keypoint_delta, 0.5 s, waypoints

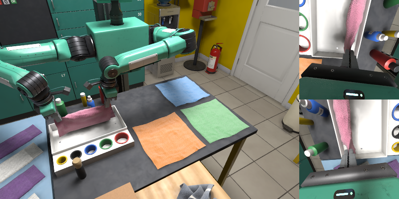R -389 552 576, 5 98 21, 45 16 -88, 2. L -198 552 674, -20 98 8, -45 -16 88, 2. Base. Camera 667, 1 61 79, 100 -1 0

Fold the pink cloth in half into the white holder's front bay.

R524531453482485537485495531 L526530452483488528478492537 B500500500
